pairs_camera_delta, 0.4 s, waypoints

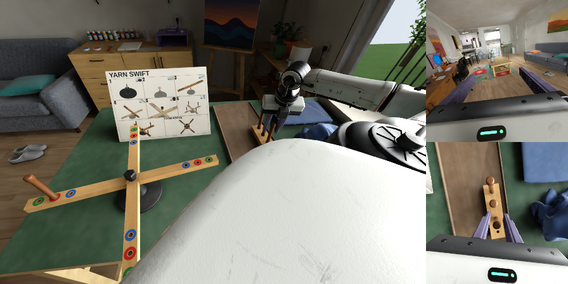R 237 -53 691, 2 51 86, 99 8 -8, 36. L -321 565 -371, -98 -7 17, 17 -68 71, 128. Base. Head -55 44. Camera 537, 0 -72 -69

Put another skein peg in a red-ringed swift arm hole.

R: position x=+0 y=+0 z=+1 grip=-7 | L: position x=+0 y=+0 z=+0 rotation rx=+0.0 ry=+0.4 rz=+0.4 | base forward=+0 left=+0 turn_left=+0.0 | head pan=+0.1 tilt=+0.0
